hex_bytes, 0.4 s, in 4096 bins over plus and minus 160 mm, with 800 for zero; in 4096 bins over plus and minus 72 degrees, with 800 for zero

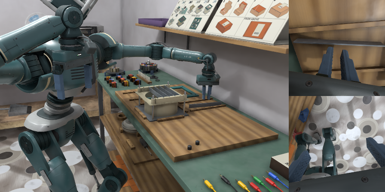R -206 233 734, 0 100 0, -45 0 -89, 110. L 336 456 1306, 0 100 1, -100 0 -6, 16. Base. Camera 1333, 0 33 95, 100 -1 0

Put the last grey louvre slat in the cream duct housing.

8008008008008008000008338D3803807802B75DB3800800800
